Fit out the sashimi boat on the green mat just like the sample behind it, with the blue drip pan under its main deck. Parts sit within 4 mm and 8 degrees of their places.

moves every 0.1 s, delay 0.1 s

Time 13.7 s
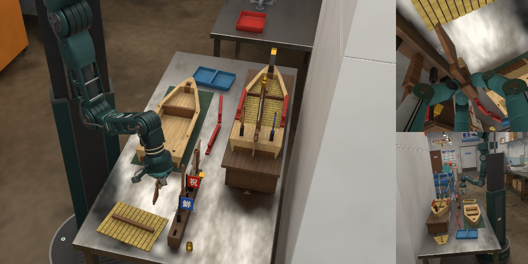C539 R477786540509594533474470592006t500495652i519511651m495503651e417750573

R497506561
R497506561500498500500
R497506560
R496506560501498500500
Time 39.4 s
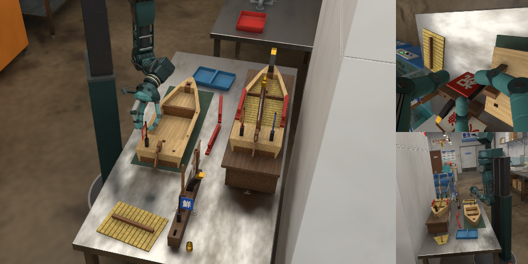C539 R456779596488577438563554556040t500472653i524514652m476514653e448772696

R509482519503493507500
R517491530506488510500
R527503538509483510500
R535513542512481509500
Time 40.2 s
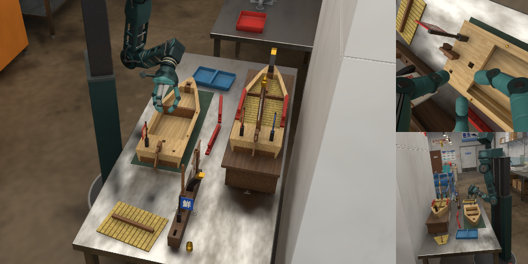C539 R477781625493587451520549585040t500472653i524514652m476514653e433769697

R536517548512479504500
R535516549512478504500
R534516550511478503500
R531516551510478502500
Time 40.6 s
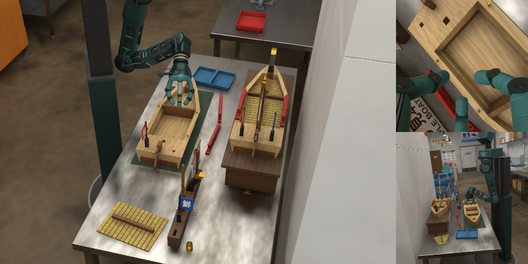C539 R491788645499593464489535593040t500472653i524514652m476514653e431770688

R529515554510478502500
R527515555509478501500
R526514555508479501500
R526514556508479502500
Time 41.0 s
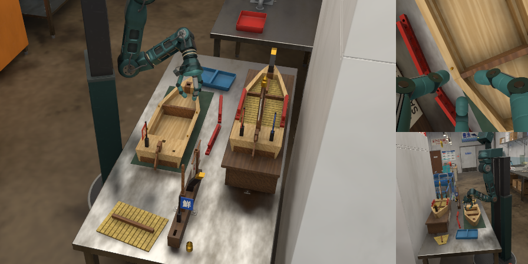C539 R502794668506597476459524588040t500472653i524514652m476514653e435770681

R525513557507480502500
R524512558507482502500
R523511558506483502500
R522511558506483502500
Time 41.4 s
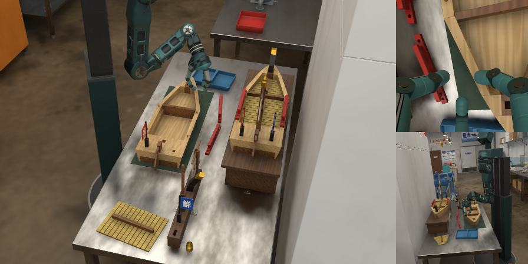C539 R512799693507599486435515574040t500472653i524514652m476514653e446772683

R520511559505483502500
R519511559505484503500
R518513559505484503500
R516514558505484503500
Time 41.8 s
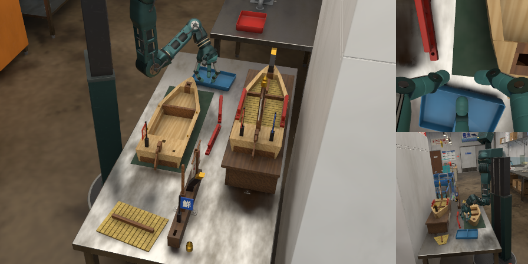C539 R519804718505600494418508557040t500472653i524514652m476514653e458772691

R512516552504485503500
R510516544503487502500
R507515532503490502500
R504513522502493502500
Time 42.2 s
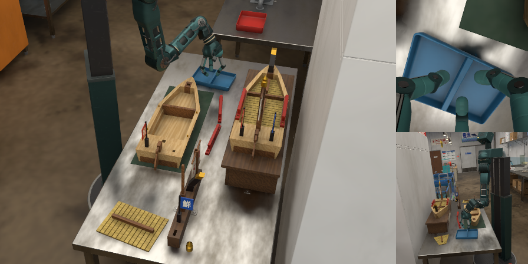C539 R524811739502600498408502539040t500472653i524514652m476514653e464771700

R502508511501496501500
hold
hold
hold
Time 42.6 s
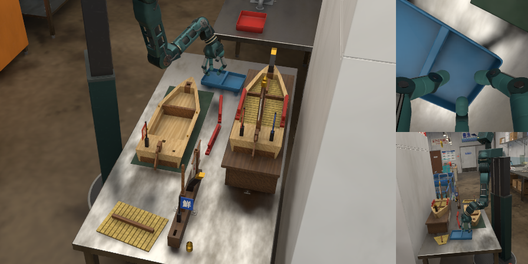C539 R524814743500600499406501534040t500472653i524514652m476514653e465770701

R500500500
R501499500
R506495499
R513491498
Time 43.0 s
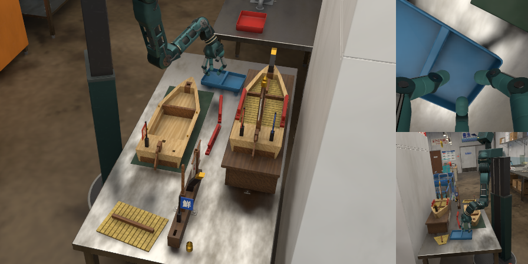C539 R525813743501600500406501534040t500472653i524514652m476514653e465770701

R521493497
R526498495
R522505496
R515509497501499500500
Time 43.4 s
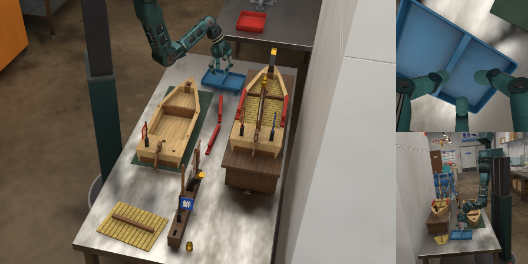C539 R534811741500600500406500534040t500472653i524514652m476514653e470769703

R507507498
R502502499500500500500
hold
hold
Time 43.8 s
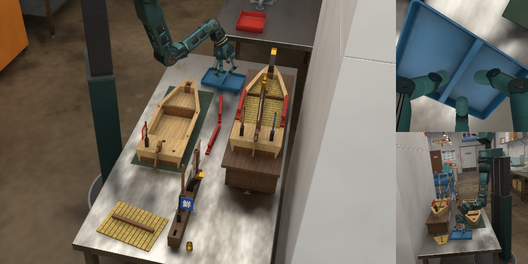C539 R536814741500600500406500534040t500472653i524514652m476514653e471768704

R500508501
R500516501
R500520500
R500518500
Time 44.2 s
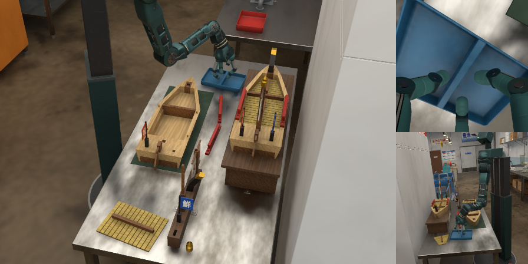C539 R537819741500600500406500534040t500472653i524514652m476514653e471769703

R500511500
hold
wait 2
Rt500506500i496498501m505497500
hold
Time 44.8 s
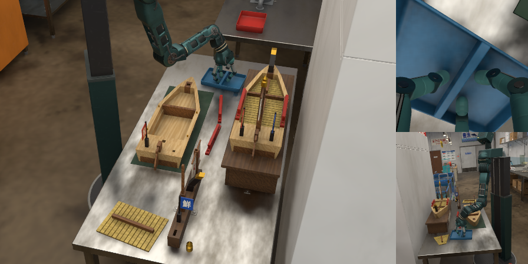C539 R537822741500600500406500534040t500472653i524514652m476514653e471769703

Rt500506499i496498500
Rt500506500i495497500m505497500
Rt500506500i495497500m505497500
Rt500501500i495497500m505497500
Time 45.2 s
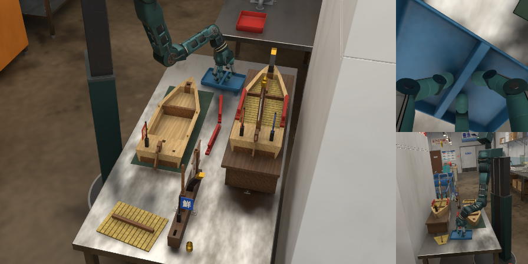C539 R537822741500600500406500534026t500480653i519511653m481511653e471769703

Rt500498500i495497500m505497500
Ri495497500m505497500
Rt500499500i495497500m506497500
Ri494497499m506497499
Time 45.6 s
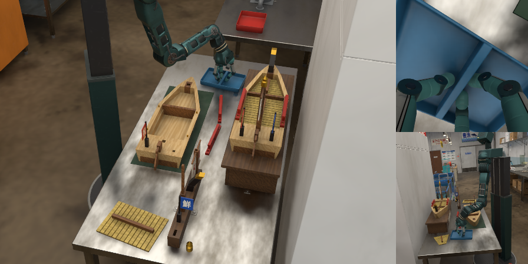C539 R537822741500600500406500534019t500479653i514508653m486508653e471769703

Ri494497499m506497499
Ri495497499m502499499
Ri495497500
Ri495497500
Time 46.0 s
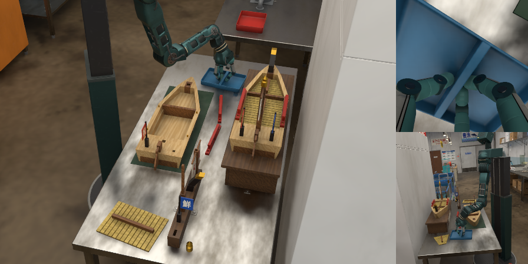C539 R537822741500600500406500534012t500478653i509505653m491505653e471769703

Rt500508497i492496495m508495496
Rt500520490i479488483m522487484
Rt500530483i468482469m533481471
Rt500531480i466481466m534481467
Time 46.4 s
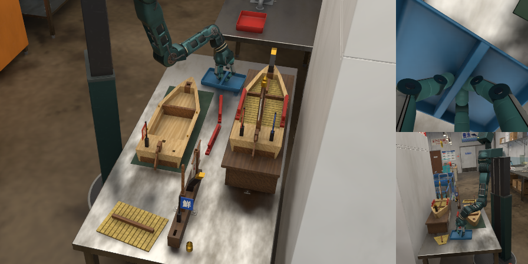C539 R537822741500600500406500534007t500480653i506504652m494504651e471769703

R500496500t500531481i467481467m533481468
R500490500
R500485500
R500483500
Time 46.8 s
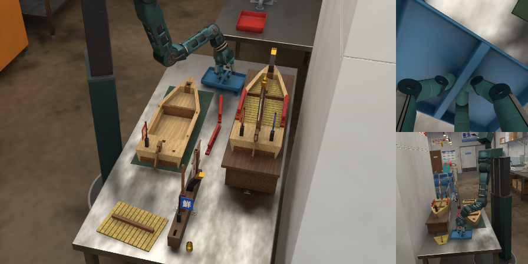C539 R537819741500600500406500534004t500481652i505503651m495503651e471769703

R500482500
R500483500
R500488500
hold
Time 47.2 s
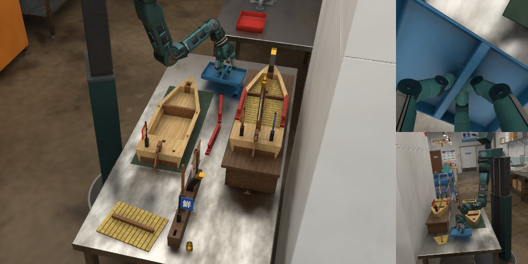C539 R537812741500600500406500534004t500481652i505503651m495503651e472768704

R500498500
hold
hold
R497492494500504500500
R494484487501508501500
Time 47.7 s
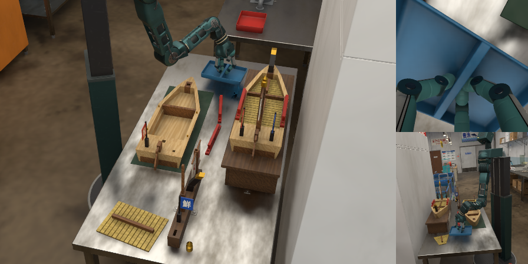C539 R536811741500600500406500534004t500481652i505503651m495503651e472768704

R489478477501512502500
R485475468501515502500
R479477458501517501500
R476482451500518501500
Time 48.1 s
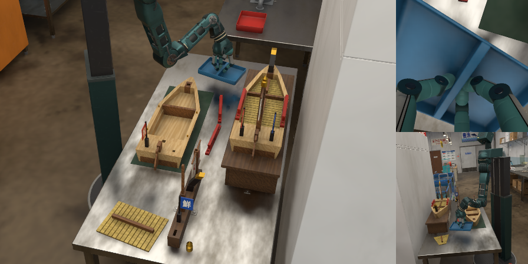C539 R532802730498600502414497552004t500481652i505503651m495503651e468770699

R473489447500517500500
R472494446499517499500
R471498445499517499500
R471500445499517500500
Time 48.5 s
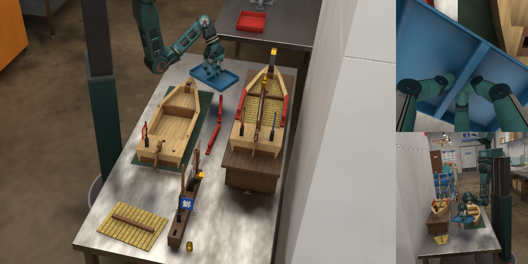C539 R522798710500600503428497569004t500481652i505503651m495503651e460772691

R470501446499517500500
R470501447499518500500
R469501447499520500500
R468500448498521500500
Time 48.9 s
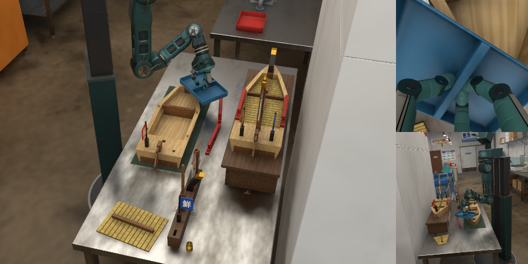C539 R509798684501600503451498587004t500481652i505503651m495503651e441772685

R466500448498522501500
R466500449498524501500
R466501450497525501500
R466502452497525501500
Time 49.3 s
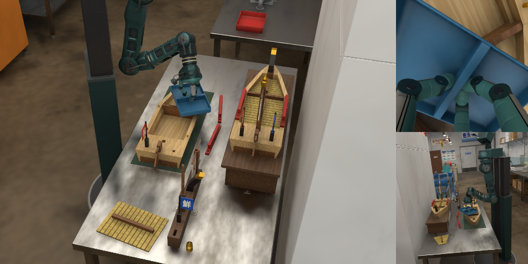C539 R495798662502600502483499599004t500481652i505503651m495503651e433770692

R470505458498524501500
R475509465498521501500
R482512474499516501500
R488512482500511500500
